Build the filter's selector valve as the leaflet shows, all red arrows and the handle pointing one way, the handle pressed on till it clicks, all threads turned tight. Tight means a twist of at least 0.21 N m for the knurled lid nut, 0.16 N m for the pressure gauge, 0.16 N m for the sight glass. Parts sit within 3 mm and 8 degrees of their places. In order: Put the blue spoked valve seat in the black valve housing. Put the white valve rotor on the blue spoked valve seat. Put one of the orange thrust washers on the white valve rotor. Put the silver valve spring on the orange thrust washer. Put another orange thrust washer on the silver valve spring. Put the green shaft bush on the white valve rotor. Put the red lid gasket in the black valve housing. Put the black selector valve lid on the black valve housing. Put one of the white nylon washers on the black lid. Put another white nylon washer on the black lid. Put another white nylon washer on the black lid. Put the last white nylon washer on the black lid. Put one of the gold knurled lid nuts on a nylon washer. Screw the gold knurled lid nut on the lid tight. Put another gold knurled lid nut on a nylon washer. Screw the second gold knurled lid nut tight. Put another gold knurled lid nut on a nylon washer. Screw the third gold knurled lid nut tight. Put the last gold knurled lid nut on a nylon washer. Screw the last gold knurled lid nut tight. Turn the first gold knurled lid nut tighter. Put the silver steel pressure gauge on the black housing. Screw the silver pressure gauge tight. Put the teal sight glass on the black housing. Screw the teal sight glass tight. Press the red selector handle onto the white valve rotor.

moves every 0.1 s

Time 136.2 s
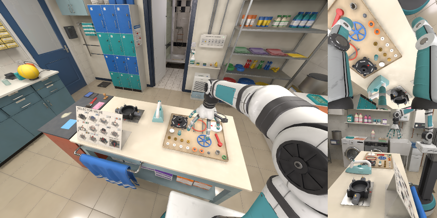C541 R554630361500600500403500525158t500410647i585472647m553573647r447573647l415472647e551536264 E515541

R501499498
Ri502499499l498499499
R501499499i510497495l490497495
Ri519494489l481494489
Ri518494489l482494489
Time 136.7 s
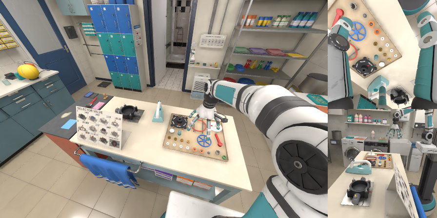C541 R554630361500600500403500525158t500410647i597468641m553573647r447573647l403468641e551536264 E515541

Ri516495489l484495489
Ri512496490l488496490
hold
Ri505499496l495499496
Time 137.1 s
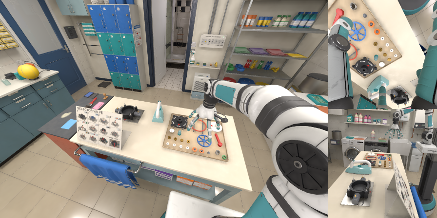C541 R554630361500600500403500525158t500410647i611464630m553573647r447573647l389464630e551536264 E515541

hold
R502493499t500504500i501500500m498497500r502497500l499500500
R504485501500501500500t500507500m496494500r504494500
R509482506500503500500t500510500m494492500r506492500
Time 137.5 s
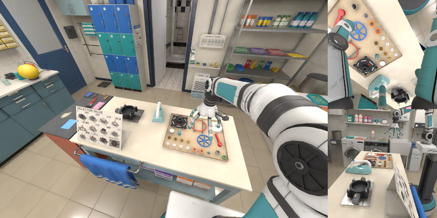C541 R555626362500600500404500526153t500415647i613464629m550568647r450568647l387464629e552536264 E515541

R515486512500505500500t500511500m494491500r506491500
R519492516500508500500t500509500m494491500r506491500
R520497518500511500500t500507500m494491500r506491500
R520501518500513500500t500505500m493491500r507491500
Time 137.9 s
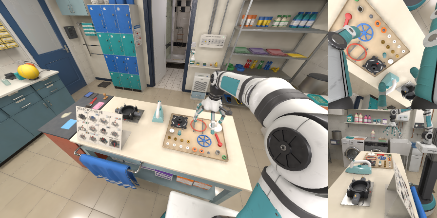C541 R561623368500600499407500537131t500426647i613464629m543559647r457559647l387464629e553537270 E515541

R520505517501514500500t500505500m493491500r507491500
R519509515501515500500t500506500m493491500r507491500
R518512514500516500500t500507500m493491500r507491500
R517515514500516500500t500508500m493491500r507491500
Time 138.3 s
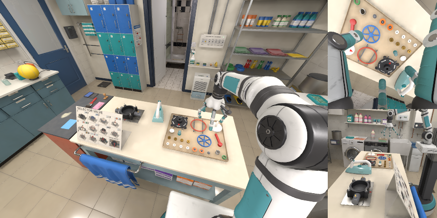C541 R569627376500600499418500557109t500433647i613464629m535549647r465549647l387464629e555540278 E515541

R515517513501515500500t500508500m493491500r507491500
R514518512501515500500t500509500m493490500r507490500
R514519511500516500500t500509500m493490500r507490500
R513521511500516499500t500509500m493490500r507490500
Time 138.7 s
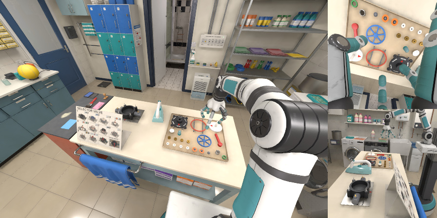C541 R575636383500600499435500576081t500445647i613464629m526536647r474536647l387464629e558544286 E515541

R513521510501516499500t500509500m493490500r507490500
R512522508501515500500t500510500m494491500r506491500
R510522507501515500500t500511500m496495500r504495500
R507524505500515500500t500511499m497496499r503496499
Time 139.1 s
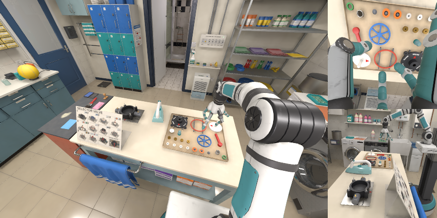C541 R580646387500600500455500589058t500457647i613464629m520527647r480527647l387464629e560548292 E515541

R505525504500516500500t500511499
R504526502501516500500t500506500
R504526501501515500500t500505500
R504526501501515500500t500501500
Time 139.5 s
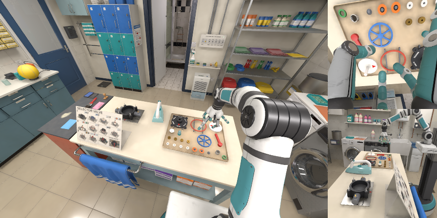C541 R581658388500600500477500597049t500465647i613464629m519526646r481526646l387464629e562551297 E515541

R503527501500516500500t500505498i499500501m497496499r503496499l501500501
R502526500500516500500t500502500i500499500m500500501r500500501l500499500
R502526500500515500500t500503499m499499499r501499499
R502526500501515500500t500506498i498501502m497496498r503496498l502501502
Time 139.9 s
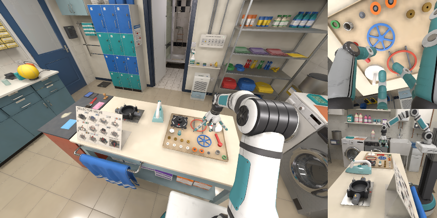C541 R582670389500600500500500600045t500469646i612463630m518524646r482524646l388463630e563555302 E515541

R502527500501515500500t500500501i501500499m501501500r499501500l499500499
R502527499500516500500i501500499l499500499
R502526499500516500500
R501526499500515500500
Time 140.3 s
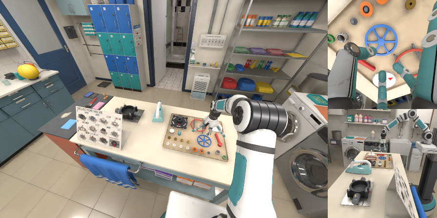C541 R582682389500600500524500597046t500469647i611464631m518525646r482525646l389464631e564560307 E515541

R501526499501515500500i502499498l498499498
R501526500501514500500
R501526499500512500500
R501526499500510500500i501500499l499500499
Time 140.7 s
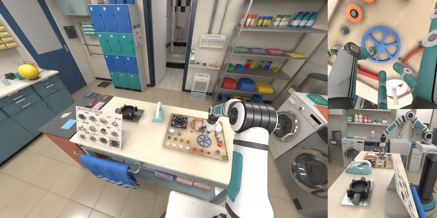C541 R583693389500600499542501591047t500468647i613463629m518525646r482525646l387463629e566565312 E515541

R500526499501507500500
R500525499501504500500
R501522498500502500500
R501515498
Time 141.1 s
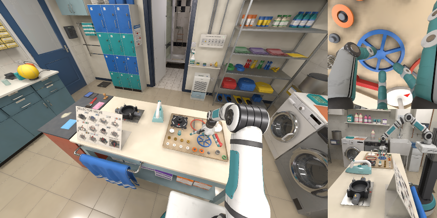C541 R583704389500600499547501588047t500468647i611464631m518525646r482525646l389464631e566571316 E515541

R501506499i502499498
Rl498499498
hold
Ri501500499
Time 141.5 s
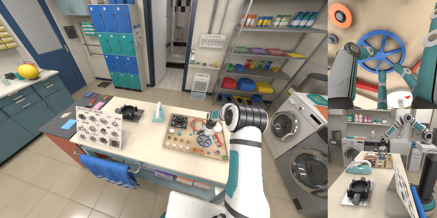C541 R583705389500600500547500588047t500468647i613463629m518525646r482525646l387463629e567572317 E515541

Rl499500499
hold
R501498498
hold
Ri502499498
Rl498499498
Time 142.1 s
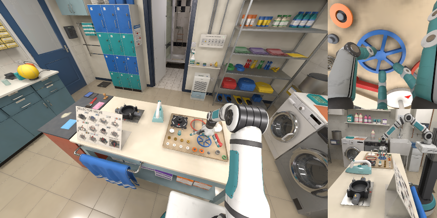C541 R583705389500600500547500588047t500468647i611464631m518525646r482525646l389464631e567572316 E515541

hold
R500500499i501500499
R499505500l499500499
R499511501
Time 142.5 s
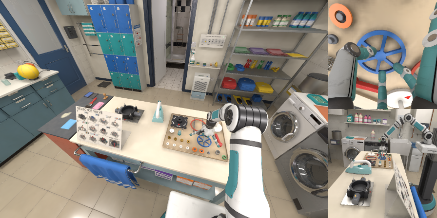C541 R582706389500600500547500588047t500468647i612464630m518525646r482525646l387463629e567573317 E515541

R499517500
R500518499
R500511499l498499498
hold
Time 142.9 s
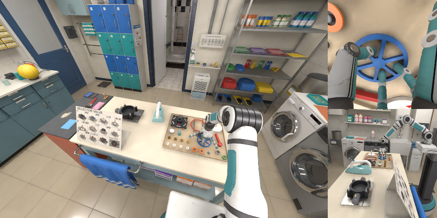C541 R582712390500600500547500588046t500469647i611464631m518525646r481525646l389464631e567577319 E515541

Ri502499498
Rt500499500l499500499
Rt500502500m499499500r501499500
Rt500505500m498497500r503497500
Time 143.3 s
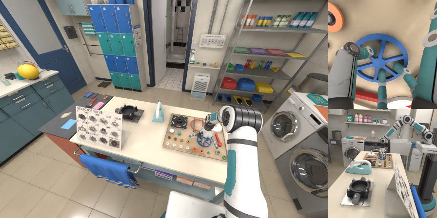C541 R582712390500600500547500588046t500469646i613463629m518525646r481525646l387463629e567577320 E515541

hold
Rt500505500m498497500r502497500
Rt500505500m498497500r502497500
Rm498497500r502497500
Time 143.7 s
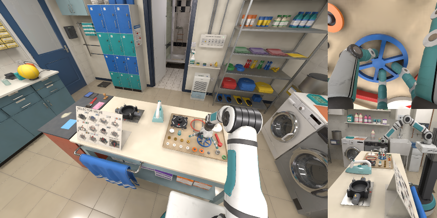C541 R582712390500600500547500588037t500474646i613463629m516522646r484522646l387463629e567577320 E515541

Rt500504500m498497500r502497500
Rt500504500m498497500r502497500
Rt500504500m498497500r502497500
Rt500499500m498497500r502496500
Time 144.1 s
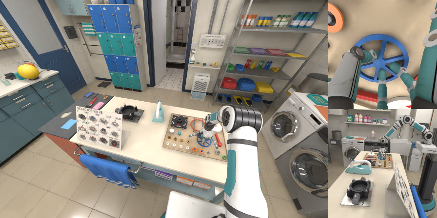C541 R582712390500600500547500588030t500478647i613463629m514519646r486520647l387463629e567577320 E515541

Rt500499500m498497500r499500500
Rm498497501
Rm498497500
Rm497496500
Rt500505498i499500501m497497498r503496498l501500501
Rt500515492i497501503m493490493r509488493l504501504
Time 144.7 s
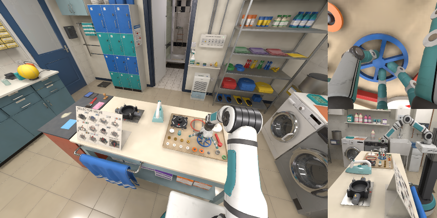C541 R582712390500600500547500588028t500477647i613463629m510515647r485520646l387463629e567577320 E515541

Rt500524486i494502506m489484488r513483489l506502505
Rt500524485i492503507m490483488r512482489l506502506
Ri493503506m492485490l506502505
Ri494502505r510483489l506502505
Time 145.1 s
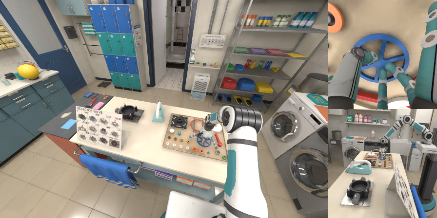C541 R582712390500600500547500588020t500481645i606466635m507512644r489517645l393465635e567577320 E515541

Ri494502505l506502505
Ri494502504m493485491l506502504
Ri497501502r509482489
R501498499i498500501m494485491
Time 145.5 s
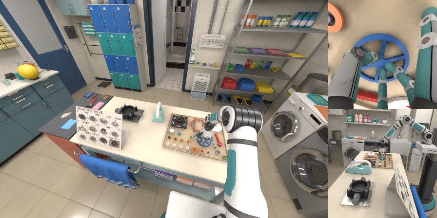C541 R582712390500600500547500588019t500481644i599468640m507512644r489517645l401468640e567577320 E515541

R501491499i497501502l504501503
R501481498t500519489r508484490l506502503
R501470498t500518489m491486490r510486490l504501503
R501461499t500518488m491486489l501500500
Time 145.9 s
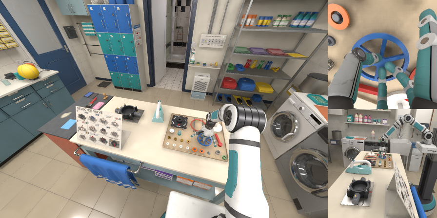C541 R582705389500600500547500588015t500484643i597469642m507511644r489515644l406469643e566572316 E515541

R500457499l501500500
R500457499l499500499
R501458499l501501501
R501458499l503501501
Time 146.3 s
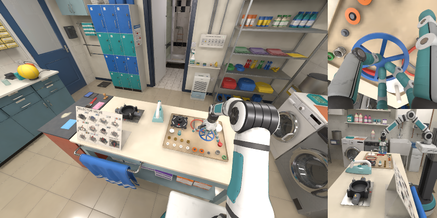C541 R582687390500600500547500588015t500484643i596469642m507512644r489515644l405469643e565563309 E515541

R501458499l503501501
R500460499
R501468499l502501501
R501478499
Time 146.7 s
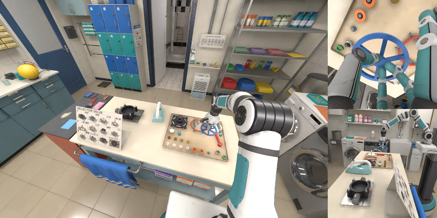C541 R582671390500600500547500588016t500484643i596469642m507512644r489515644l408470644e563557303 E515541

R501488499
hold
hold
hold
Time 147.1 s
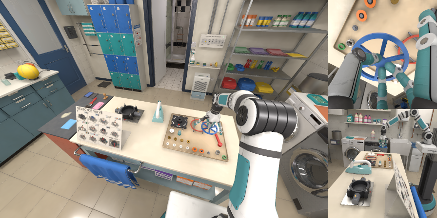C541 R582668390500600500547500588016t500484643i596469642m507512644r489515644l410471645e563556302 E515541

B500502500
B501508500
B502517500
B503527500
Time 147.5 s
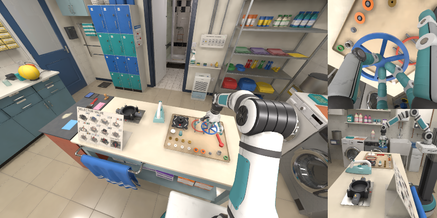C541 R582668390500600500547500588016t500484643i596469642m507512644r489515644l410471645e563556302 E515541

B503535501
B504542501
B505548501
B505555501
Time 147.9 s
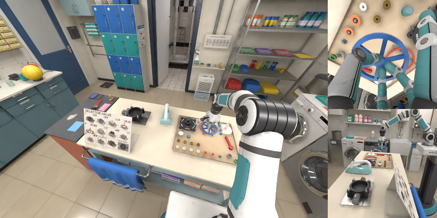C541 R582668390500600500547500588016t500484643i596469642m507512644r489515644l410471645e566556302 E515541

B506560501
B506564501
B507567501
B507570501
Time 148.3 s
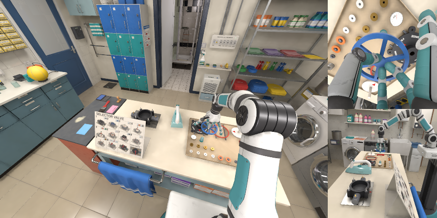C541 R582668390500600500547500588016t500484643i596469642m507512644r489515644l410471645e567556301 E515541

B507571501
B506570501
B506569501
B507567501
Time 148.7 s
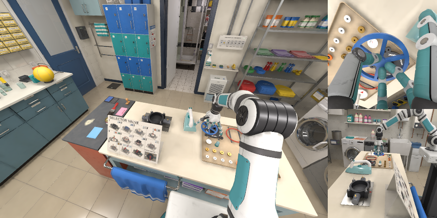C541 R582668390500600500547500588016t500484643i596469642m507512644r489515644l410471645e567556301 E515541

B507564501
B506559501
B505553501
B504547501
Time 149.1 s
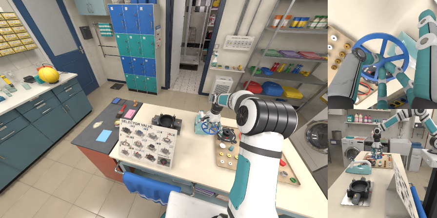C541 R583668390500600500547500588016t500484643i596469642m507512644r489515644l410471645e564556302 E515541

B504541501
B503533500
B503525500
B502516500
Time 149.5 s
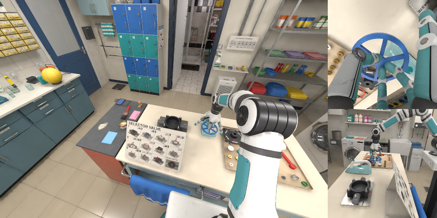C541 R583668390500600500547500588016t500484643i596469642m507512644r489515644l410471645e564556302 E515541

B501507500
hold
hold
hold
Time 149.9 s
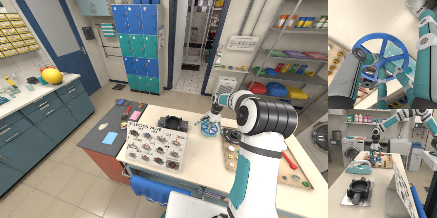C541 R582668390500600500547500588016t500484643i596469642m507512644r489515644l410471645e563556302 E515541

hold
hold
hold
hold
